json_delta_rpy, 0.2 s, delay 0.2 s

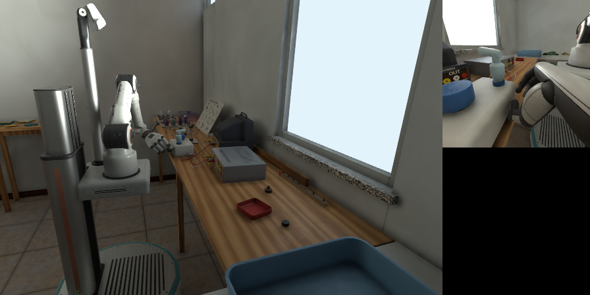R 321 386 833, 68 -20 -71, 10 -93 36, 10, tips 24 44 154, 25 90 157, 9 61 105, -14 57 94, -30 56 85. Base. Camera 240 -1221 1358, 23 93 -30, 97 -24 2

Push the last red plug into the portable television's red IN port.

{"arm": {"position": {"x": 9.5, "y": 1.2, "z": -0.1}}}
